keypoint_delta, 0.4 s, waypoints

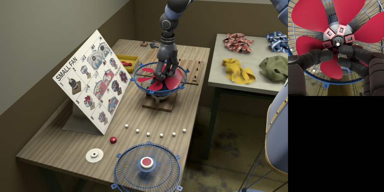R 70 632 932, -6 100 -2, 60 5 80, 10, tips 0 -18 159, 15 15 160, -15 14 160. Base. Camera 782, -3 62 78, 100 4 0

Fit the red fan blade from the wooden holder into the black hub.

R500501500495499493505500506t500495500i500505500m500505500 B500500500
